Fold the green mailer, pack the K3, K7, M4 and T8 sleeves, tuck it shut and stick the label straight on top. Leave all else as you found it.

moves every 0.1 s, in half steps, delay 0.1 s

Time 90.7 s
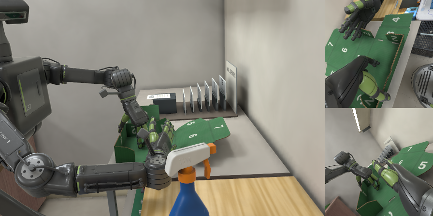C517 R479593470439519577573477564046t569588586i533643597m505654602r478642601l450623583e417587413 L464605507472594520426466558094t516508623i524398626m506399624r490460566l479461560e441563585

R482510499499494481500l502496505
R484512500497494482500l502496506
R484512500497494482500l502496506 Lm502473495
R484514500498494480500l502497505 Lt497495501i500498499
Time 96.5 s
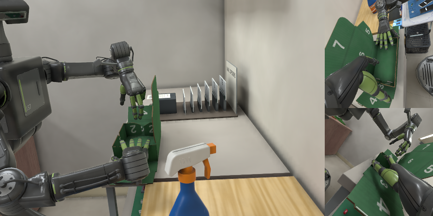C517 R468617463499587550486450586049t569588586i539648587m505656599r477648593l449627576e405591403 L464580520486597520445476580096t515512623i524394624m507392625r490460566l479461560e438553596

Ri498498505l499496503 L504502609481532493500e429520602
Ri497498505l499496504 L504506609482532492500
R497530498i497496507l500496504 L504506604483532493500
Ri498495508l500496504 L507506603482532494500
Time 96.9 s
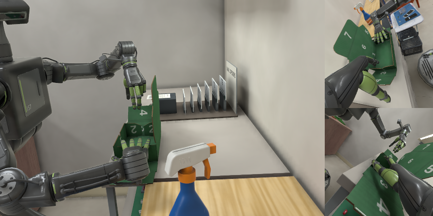C517 R469617463499587550486450586049t569588586i535648589m505656599r477648593l449627576e405591403 L464580543495600508465491593096t515512623i524394624m506393625r490460566l479461560e424557617

Ri499494509l500496504 L508510602481532493500
Ri501495508l499496504 L509516596479530492500
Ri502495507l499496504 L507536576476524493500
Rl499496503 L505568542471514495500
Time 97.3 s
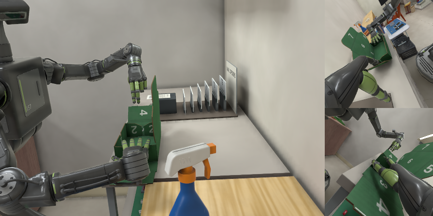C517 R469616463499586551487450585050t569588586i532649590m505656599r477648593l450626578e405591403 L465583564501600493486508599096t515512623i524394624m506393625r490460566l479461560e409560629

Ri503493509l499496503 L503574502470506496500e459528515
Ri503493509l498497503 L500546461473502498500e486524501
R497532498i503492510l498497502 L499514430478502499500e506524490
Rl498497502 L499500418482502499500
